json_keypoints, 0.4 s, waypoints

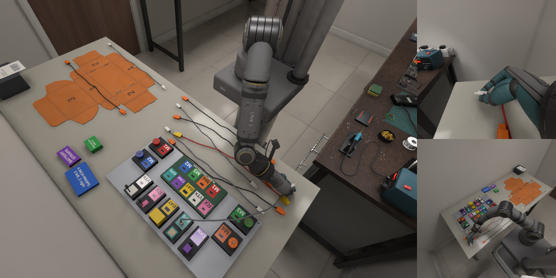R 327 391 33, -62 35 -71, 44 90 5, 0, tips 9 31 105, 13 47 106, 6 38 53. Base. Camera 747 357 696, -45 -36 -82, -67 74 5
{"arm": {"points": [401.5, 349.5, 117.6, 323.0, 382.1, 32.4, 331.9, 400.0, 33.4], "thumb": [8.9, 31.3, 104.6], "index": [13.4, 46.9, 106.0], "middle": [5.7, 38.1, 53.1]}, "base": [0.0, 0.0, 0.000]}

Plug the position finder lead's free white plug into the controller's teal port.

{"arm": {"points": [400.5, 359.0, 98.3, 321.5, 391.2, 13.3, 330.4, 409.5, 14.4], "thumb": [11.3, 37.9, 102.6], "index": [14.9, 38.9, 103.0], "middle": [5.7, 38.0, 53.5]}}
